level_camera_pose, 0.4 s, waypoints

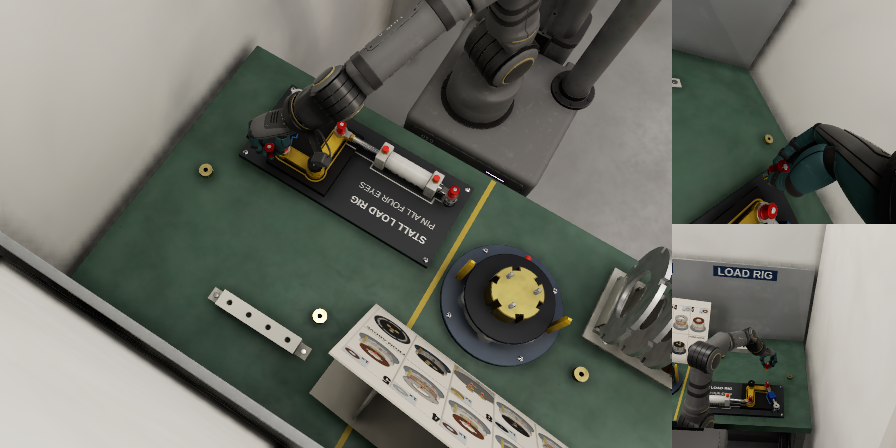R -72 941 466, -1 100 -1, -99 0 16, 8, tips 13 29 104, 17 50 106, 3 49 105. Base. Camera 1066, 4 94 33, 100 -4 0
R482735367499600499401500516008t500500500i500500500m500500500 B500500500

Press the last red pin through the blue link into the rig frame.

R489736394500600500412500547000t502517494i499489496m501495497 B500499500
